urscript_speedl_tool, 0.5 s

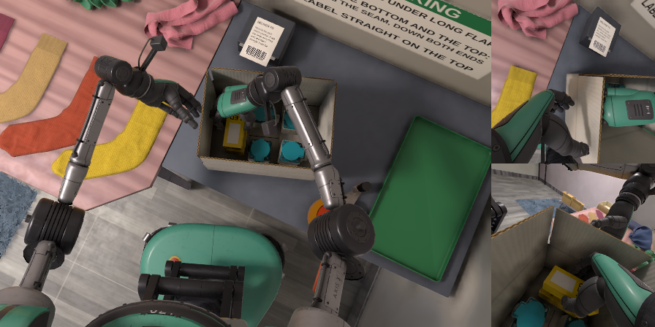R -36 1075 222, 1 96 -26, -100 3 7, 41, tips 16 18 124, 20 73 125, 4 73 125, -13 72 122, -27 71 110. L -125 1025 233, 68 38 -63, -1 -85 -53, 80, tips 15 1 125, 21 -94 125, 4 -94 125, -13 -95 122, -27 -96 107. Base. Camera 1199, -1 99 12, 100 1 0

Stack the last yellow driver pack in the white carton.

speedl(in_tool([-0.007, 0.001, 0.019, 0.00, 0.00, 0.00]), a=5) # right
rq_move(187) # right
set_thumb([0.000, 0.000, 0.000]) # right
set_index([0.000, 0.000, 0.000]) # right
set_middle([0.000, 0.000, 0.000]) # right
set_ring([0.001, -0.002, 0.000]) # right
set_little([-0.002, 0.000, 0.000]) # right
speedl(in_tool([0.000, 0.000, 0.000, 0.00, 0.00, 0.00]), a=5) # left
rq_move(42) # left
set_thumb([0.000, 0.000, 0.000]) # left
set_index([0.000, 0.000, 0.000]) # left
set_middle([0.000, 0.000, 0.000]) # left
set_ring([0.000, 0.000, 0.000]) # left
set_little([0.000, 0.000, 0.000]) # left
set_base([0.000, 0.000, 0.000])
